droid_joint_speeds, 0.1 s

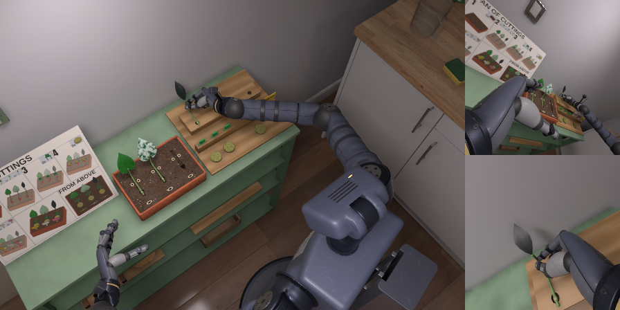R joints 63 38 -70 75 24 -42 131, 773 -217 73, 61 59 -53, 63 -77 -14, 0, tips 15 36 124, 17 51 125, 6 43 69, -10 40 61, -21 39 55. L joints 27 26 29 102 87 -93 45, 516 303 254, 1 -98 -19, -100 -2 6, 96, tips 15 12 123, 21 -106 124, 4 -106 125, -13 -107 122, -28 -104 102. Torso joints 615. Base. Camera 56 451 1480, 29 -38 -88, -78 -63 2

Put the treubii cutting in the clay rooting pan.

[0.11, 0.04, 0.04, 0.11, 0.15, -0.14, -0.11, 1.00, 0.000, 0.000, 0.000, 0.000, 0.000, 0.000, 0.000, 0.000, 0.000, 0.000, 0.009, -0.006, 0.000, 0.000, 0.000, 0.00, 0.00, 0.00, 0.00, 0.00, 0.00, 0.00, 0.00, 0.000, 0.000, 0.000, 0.000, 0.000, 0.000, 0.000, 0.000, 0.000, 0.000, 0.000, 0.000, 0.000, 0.000, 0.000, 0.000, 0.000, 0.000, 0.00]
